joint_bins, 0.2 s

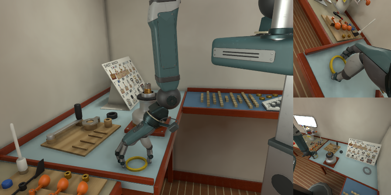R joints -72 70 114 -41 0, 188 442 14, 0 1 -100, 31 95 1, 67, tips 15 5 124, 21 87 125, 4 87 125. Torso joints 814. Base. Camera -328 659 408, 85 -44 -30, -47 -88 -4

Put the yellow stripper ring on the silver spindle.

128 120 135 130 128 139 128 128 128 128 128 128 128 128 128 128 128 128 128
